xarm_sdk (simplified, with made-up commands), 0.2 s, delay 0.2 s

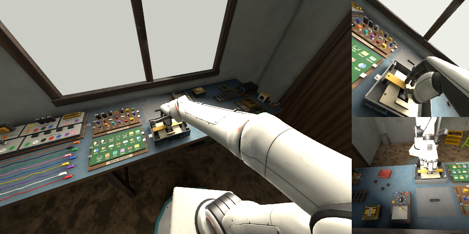R 482 248 71, 8 4 -100, 91 41 9, 14, tips 21 49 177, 34 83 178, 9 86 178, -14 61 80, -31 59 72. Base. Head 4 45. Camera 21 163 606, 70 5 -71, 8 -100 0
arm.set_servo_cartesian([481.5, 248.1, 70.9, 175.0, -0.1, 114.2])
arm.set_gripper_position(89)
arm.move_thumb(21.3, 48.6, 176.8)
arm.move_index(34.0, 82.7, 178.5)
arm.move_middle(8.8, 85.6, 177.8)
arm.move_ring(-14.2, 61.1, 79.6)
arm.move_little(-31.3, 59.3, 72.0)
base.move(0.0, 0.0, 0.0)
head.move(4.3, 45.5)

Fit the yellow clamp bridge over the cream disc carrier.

arm.set_servo_cartesian([483.9, 244.3, 68.4, 175.1, -0.1, 114.1])
arm.set_gripper_position(0)
arm.move_thumb(22.4, 62.1, 172.8)
arm.move_index(32.0, 74.8, 175.5)
arm.move_middle(8.2, 77.4, 174.4)
arm.move_ring(-14.3, 61.4, 79.4)
arm.move_little(-30.8, 59.3, 71.8)
base.move(-0.1, 0.1, 0.0)
head.move(4.4, 45.5)
